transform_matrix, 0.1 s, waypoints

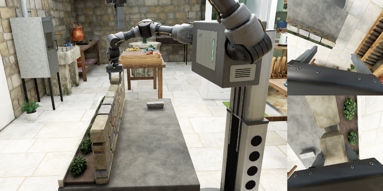R 536 -575 264, -1 -2 -100, 98 -18 0, 56. L 544 140 671, 0 0 -100, 0 100 0, 110. Base. Camera 625 1062 702, -16 -93 -32, -98 18 -3
right matrix: 0.182 0.983 -0.005 0.536 0.983 -0.182 -0.024 -0.575 -0.024 -0.001 -1.000 0.264; gripper: 0.056
left matrix: -1.000 0.000 -0.001 0.544 0.000 1.000 0.001 0.140 0.001 0.001 -1.000 0.671; gripper: 0.110
base: 0.000 0.000 0.000

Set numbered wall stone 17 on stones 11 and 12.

right matrix: 0.182 0.983 -0.005 0.535 0.983 -0.183 -0.024 -0.571 -0.025 0.000 -1.000 0.263; gripper: 0.044
left matrix: -1.000 0.000 0.000 0.544 0.000 1.000 0.000 0.140 0.000 0.000 -1.000 0.671
